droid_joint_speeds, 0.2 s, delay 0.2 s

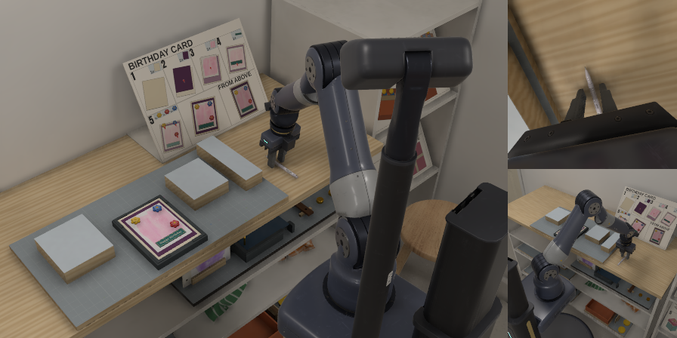R joints 27 45 84 4 43 -26, 522 -218 15, 14 -1 -99, -7 -100 1, 28. Torso joints 460. Base. Camera -430 838 1152, 54 -55 -64, -71 -70 0

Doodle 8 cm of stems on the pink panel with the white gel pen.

[0.00, 0.00, 0.00, 0.00, 0.00, 0.00, 1.00, 0.000, 0.000, 0.000, 0.00]
